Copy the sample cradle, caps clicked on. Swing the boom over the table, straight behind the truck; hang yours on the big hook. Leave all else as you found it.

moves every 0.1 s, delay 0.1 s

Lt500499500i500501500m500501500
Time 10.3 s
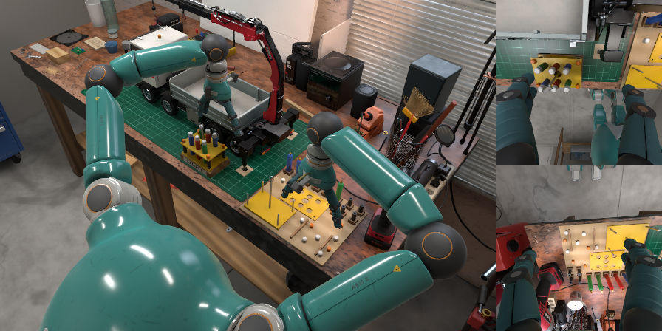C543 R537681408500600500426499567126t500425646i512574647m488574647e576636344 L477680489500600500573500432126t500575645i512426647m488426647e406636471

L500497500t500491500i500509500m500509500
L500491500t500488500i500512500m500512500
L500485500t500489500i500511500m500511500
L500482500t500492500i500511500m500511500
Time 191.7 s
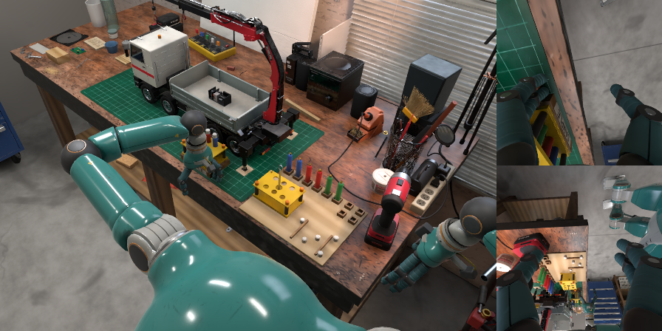C543 R584684370475594523434500425110t500436646i512563647m488563647e630642289 L462722465500600500417500444095t500557645i512444647m488445647e397661428

L504500500
L505500499
L505500499e504490502
L505500499e505493503
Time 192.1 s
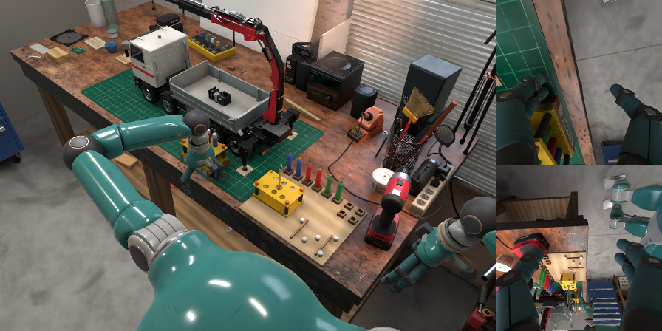C543 R584684370475594523434500425110t500436646i512563647m488563647e630642289 L464722465500600500417500444095t500557645i512444647m488445647e399658429

L505500499e504497503
L506500499e503500503
L506500499e504503504
L505500499e504504504
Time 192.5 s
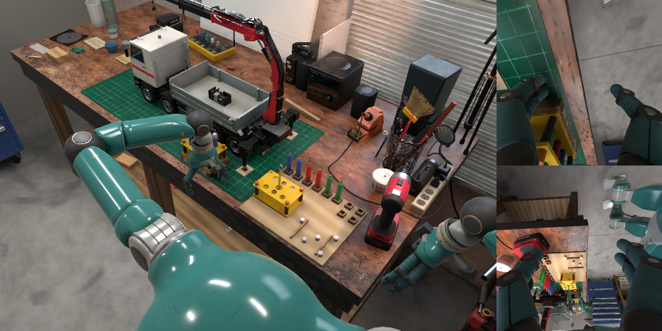C543 R584684370475594523434500425110t500436646i512563647m488563647e630642289 L466722465500600500417500444095t500557645i512444647m488445647e400658430

L505500499
L502499500
L499498500
L498493500
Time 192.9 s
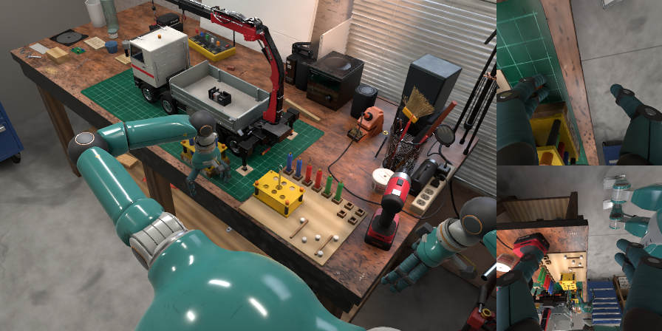C543 R584684370475594523434500425110t500436646i512563647m488563647e630642289 L467722465500600500417500444095t500557645i512444647m488445647e401659431

L500490500
L504491499500499500500
L508495497500497500500
L511498496500494500500
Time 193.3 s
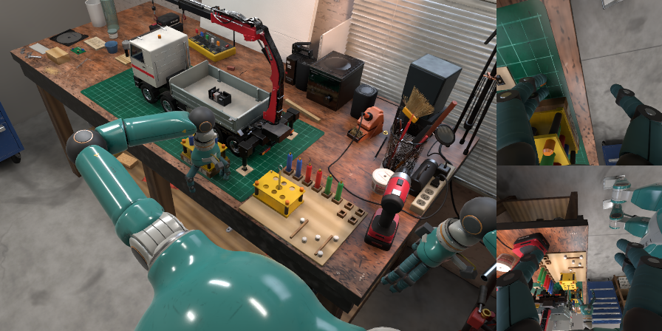C543 R584684370475594523434500425110t500436646i512563647m488563647e630642289 L468718464500600500418500443095t500557645i512444647m488445647e402658431

L513499495500492500500
L514500495500491500500
L513500495500491501500
L512500496500492501500
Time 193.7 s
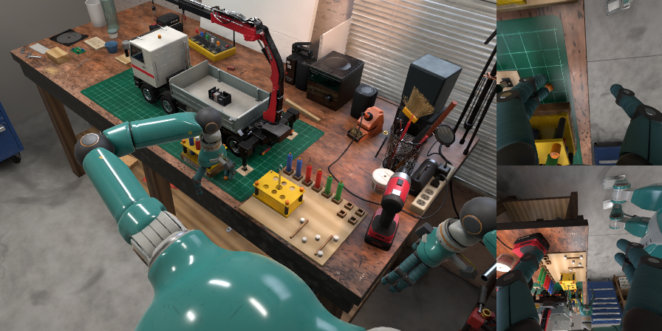C543 R584684370475594523434500425110t500436646i512563647m488563647e630642289 L474718462500600500426500433095t500557645i512444647m488445647e405665435

L511500496500493500500
L508501497500494500500
L505500498500496500500
hold
